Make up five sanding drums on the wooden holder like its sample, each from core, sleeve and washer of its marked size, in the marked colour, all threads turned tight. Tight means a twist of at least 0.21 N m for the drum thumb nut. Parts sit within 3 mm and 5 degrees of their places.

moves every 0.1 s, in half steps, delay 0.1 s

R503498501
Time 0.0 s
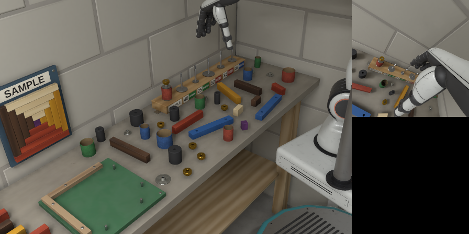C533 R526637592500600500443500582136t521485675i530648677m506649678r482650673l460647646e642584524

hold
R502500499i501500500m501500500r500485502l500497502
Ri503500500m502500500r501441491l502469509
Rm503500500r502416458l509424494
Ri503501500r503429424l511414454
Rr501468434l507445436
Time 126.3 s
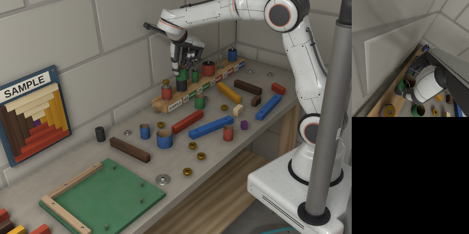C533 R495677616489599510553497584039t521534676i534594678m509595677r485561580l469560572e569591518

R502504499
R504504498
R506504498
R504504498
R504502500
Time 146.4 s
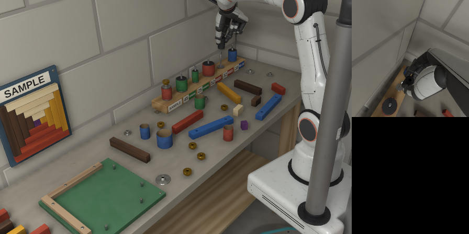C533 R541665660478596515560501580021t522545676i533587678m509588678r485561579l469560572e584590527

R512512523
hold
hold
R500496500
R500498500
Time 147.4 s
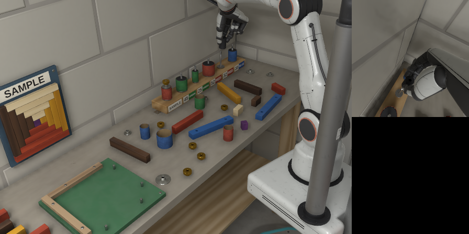C533 R542667665480597516561499579021t522545676i533587678m509588678r485561579l469560572e582592532

R491504499t502524492
R493506499501500497500
R497506499
R499506498500500500500
R501508497
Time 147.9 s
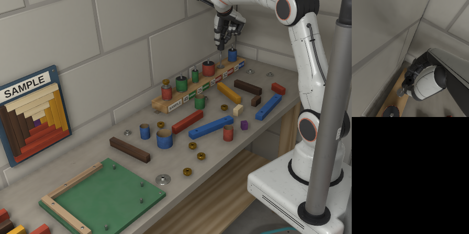C533 R540669665482597516561498579021t522545676i533587678m509588678r485561579l469560572e581593534

R501510497
R502508499
R502508499
R502510499
R502508499
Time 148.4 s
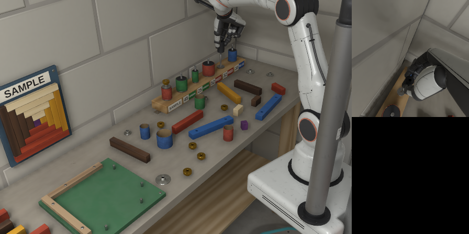C533 R540672665482597516561499579021t522545676i533587678m509588678r485561579l469560572e580593534

R502504499
hold
hold
R502506499
R502516499
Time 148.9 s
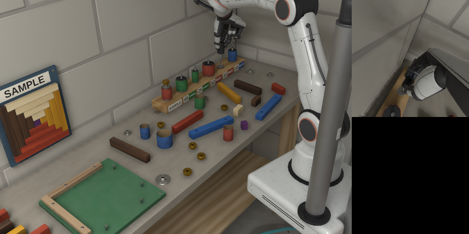C533 R540673665482597516561499579021t522545676i533587678m509588678r485561579l469560572e580594534

R502528499
R502536499
R502540499
R502538499
R502536499
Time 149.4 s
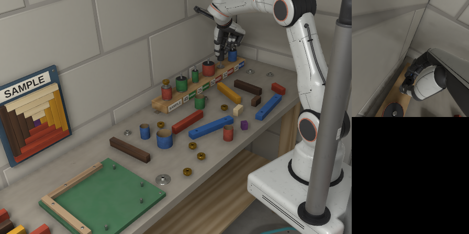C533 R540683665482597516561499579021t522545676i533587678m509588678r485561579l469560572e579595536

R503534501
R503524501
R503510501
hold
hold
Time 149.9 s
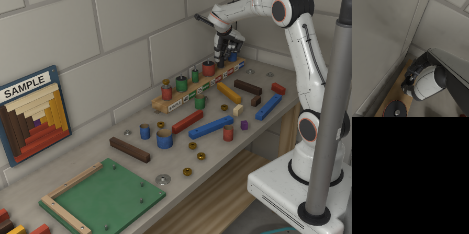C533 R540689665482597516561499579021t521544676i533586678m509588677r485561579l469560572e579596538

hold
R502498499
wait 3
Rt501515496i499493498m500493497
Rt500503500i500499500m500499500
Rt500499500i500501500m500501500
Rt500499500i500502500m500502500
Rt500499500i500502500m500502500
Rt500498500i500503500m500503500
Rt500495499i500506500m500505500r500498503l501498503
Rr501499505l500498504
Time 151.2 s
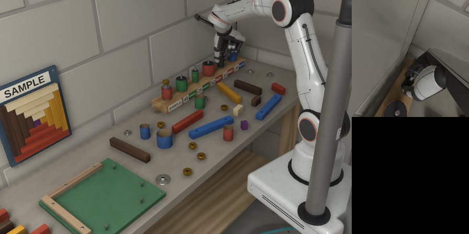C533 R540690665482597516561499579028t521541677i534589678m509591678r485561579l469560572e579596538

Rt500498500i500504500r501495507l500497508
Rr501498508l500499505
Rr499500506l501500504
Rr499501505l501500502
Rl501500502
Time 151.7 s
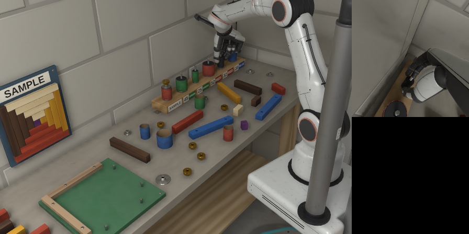C533 R540690665482597516561499579036t521538677i534595678m509595678r486557589l469557580e579596538

Rr500500503l500500502
Rr500500502l500500502
hold
Rl501499501
R500498496l501499501
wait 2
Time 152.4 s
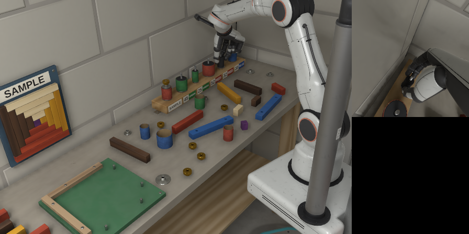C533 R540690665482597516561499579036t521538677i534595678m509595678r486557594l470556584e579596538

hold
R500480500t500496500i500504500m500504500
R502458499t500495500i500506500m500506500
R502442488499500498500i500505500
R504438472497502499500
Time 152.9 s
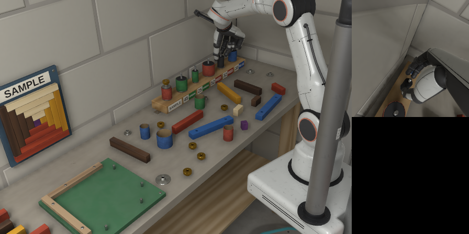C533 R540684665482597516561498579044t521534677i534599678m509600678r486557594l470556584e579595536

R505444444497504499500
R507458414497504497500
R507476393496504495500
R508488380496506495500
R507500378493506494500
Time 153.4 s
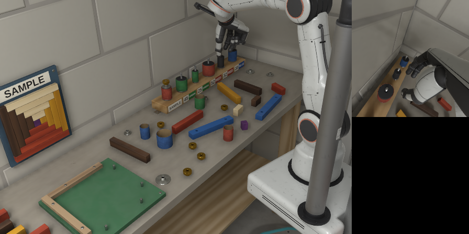C533 R542672644485598515564498577047t521533677i534601678m509601678r486557594l470556584e584588521

R507508378491508495500
R506514374491508495500
R503514377491508493500
R499514379489508494500
R496514378489508494500
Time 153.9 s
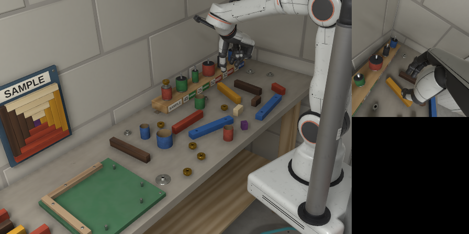C533 R543675610490599512570498572047t521533677i534601678m509601678r486557594l470556584e594583502

R495514379489508494500
R492516378489508494500
R488516379489508494500
R485516381490508496500
R479516379490508496500
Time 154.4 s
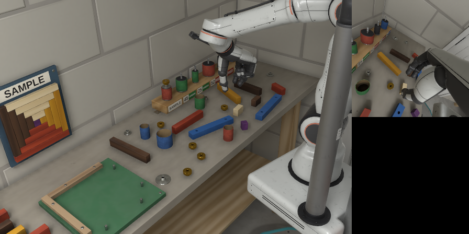C533 R541678576496600508575498566047t521533677i534601678m509601678r486557594l470556584e604583493

R478518379490506496500
R477520388490504496500
R479522398490504498500
R480524417491504499500
R485526433491504499500
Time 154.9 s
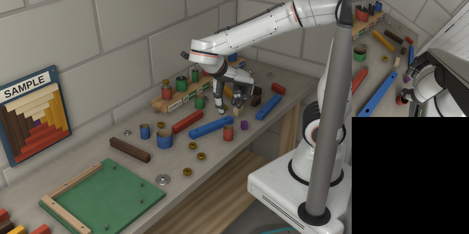C533 R535683546499600503579498562047t521533677i534601678m509601678r486557594l470556584e606583494

R490526456
R494526474
R498516490
hold
hold
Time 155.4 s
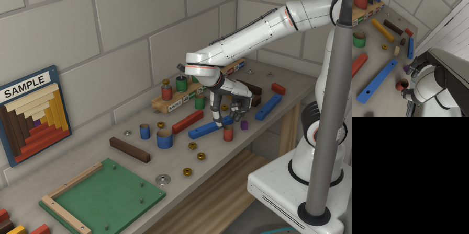C533 R533689537500600501579500561047t521533677i534601678m509601678r486557594l470556584e602583496

hold
hold
hold
R501500502
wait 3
R505510502
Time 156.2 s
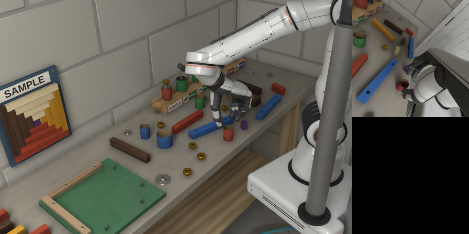C533 R532689537500600500579500561047t521533677i534601678m509601678r486557594l470556584e602583496

R507524501
R507534501
R503536501
R503532501
R502522499
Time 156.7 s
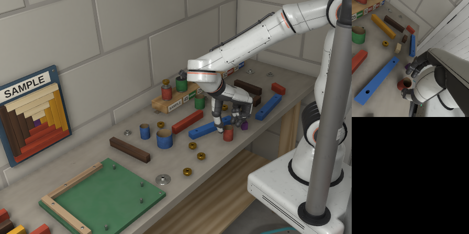C533 R533696537500600500579500561047t521533677i534601678m509601678r486557594l470556584e599583496

R502512499
hold
hold
R501498502
hold
hold
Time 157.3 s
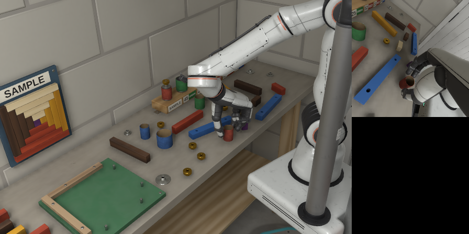C533 R533699537500600500579500561047t521533677i534601678m509601678r486557594l470556584e598583496

Rt500507500i500495500m500495500
hold
Rt500506500i500495500m500495500
Rt500505500i500495500m500495500
Rt500505500i500495500m500495500
Rt500505500i500495500m500495500
